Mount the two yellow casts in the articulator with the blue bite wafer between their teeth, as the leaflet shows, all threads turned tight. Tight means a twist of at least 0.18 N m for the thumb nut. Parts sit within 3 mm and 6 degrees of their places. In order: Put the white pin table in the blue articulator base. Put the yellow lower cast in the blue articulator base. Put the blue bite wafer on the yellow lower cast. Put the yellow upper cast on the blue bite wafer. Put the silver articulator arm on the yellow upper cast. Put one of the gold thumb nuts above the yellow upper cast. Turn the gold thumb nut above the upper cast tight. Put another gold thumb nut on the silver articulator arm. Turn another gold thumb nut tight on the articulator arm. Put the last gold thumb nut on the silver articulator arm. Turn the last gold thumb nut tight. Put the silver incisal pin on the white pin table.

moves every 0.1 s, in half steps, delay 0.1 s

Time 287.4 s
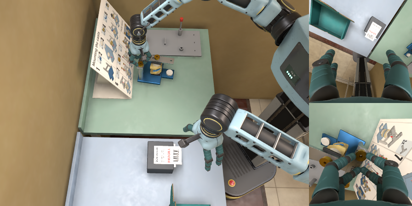C561 R486748441500600500405500469021t518483631i519520631m481507627r481493627e547645444 L539688317500600500456500590111t519566631i519434631m481434631r481566631e607643284

R501498498500484500500t500496500i500504500m500504500r500496500
R499498498500480500500t500494500i500506500m500510502r500490502
R501498498500480500500t500494500i500504500m500512503r500488503
R502498499500486500500t500497500i500501500m500511503r500488503
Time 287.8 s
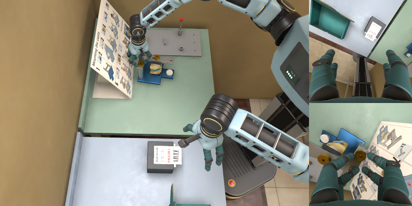C561 R486748441500600500408500461030t518478631i519524631m481513628r481488628e547645444 L539688317500600500456500590111t519566631i519434631m481434631r481566631e607643284

Rm500508502r500491502
R504498499r500494502
Rm500503501
Rm500502501
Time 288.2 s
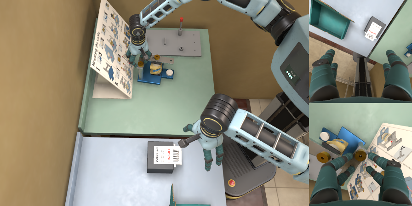C561 R486748441500600500410500457032t518476631i519524631m481523631r481477631e547645444 L539688317500600500456500590111t519566631i519434631m481434631r481566631e607643284

hold
Rm500501500
Rt500505500i500495500m500495500r500505500
R504498499500502500500
R504498499500508500500t500505500i500495500m500495500r500505500
R506498500500516500500t500505500i500495500m500495500r500505500
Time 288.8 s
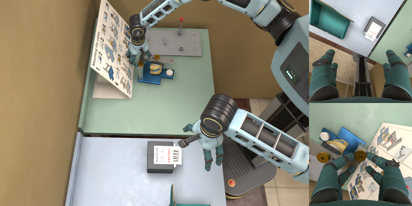C561 R486748441500600500410500457024t518480631i519521631m481520631r481480631e547645444 L539688317500600500456500590111t519566631i519434631m481434631r481566631e607643284

R508496500500524500500t500501500i500498500m500499500r500501500e499502502
R508496500500522500500t500505499i500493498m500494498r500506498
R506498500499516502500t500508497i500486495m500489496r500512496
Rt500511496i500482493m500485494r500515494
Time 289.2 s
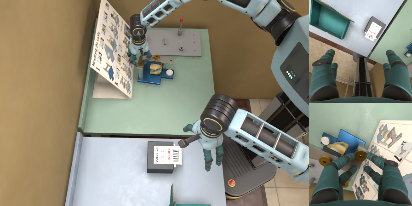C561 R486748441500600500405500469021t518482631i519519631m481514630r481486630e547645445 L538688317500600500456500590111t519566631i519434631m481434631r481566631e607643284

hold
Rt500511496i500481493m500491497r500508497
Rm500494498
hold
Ri500482493
hold
Rt500508497i500486495m500496498r500504498
R502496501500498500500t500503499i500495498m500499499r500501499
R502496501500496500500t500499500i500501500m500501500r500499500
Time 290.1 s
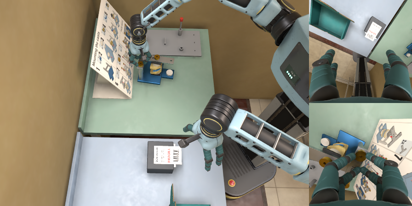C561 R486748441499600500404499470019t518483631i519519631m481506628r481494628e547645445 L539688317500600500456500590111t519566631i519434631m481434631r481566631e607643284

R502496501500490500500t500497500i500503500m500503500r500497500
R501496498500484500500t500495500i500505500m500505500r500495500
R501498498500480500500t500493500i500507500m500512502r500488502
R501498498500480500500t500496500i500504500m500513503r500487503
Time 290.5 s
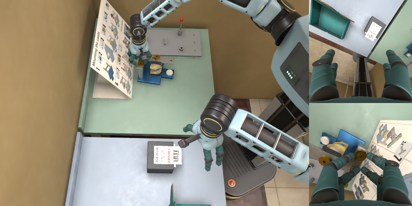C561 R486748441500600500407500464027t518479631i519522631m481510628r481490628e547645445 L539688317500600500456500590111t519566631i519434631m481434631r481566631e607643284

Rt500499500i500501500m500511503r500489503
Rm500507502r500493502
Ri500498500m500504501
hold
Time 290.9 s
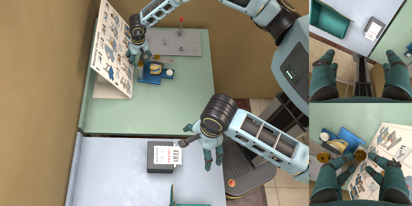C561 R486748441500600500410500457032t518476631i519525631m481522631r481478631e547646446 L539688317500600500456500590111t519566631i519434631m481434631r481566631e607643284

Ri500499500m500502500
Rr500499500
hold
Rt500505500i500495500m500495500r500505500
R504498499500502500500m500495500
R504498499500506500500t500505500i500495500
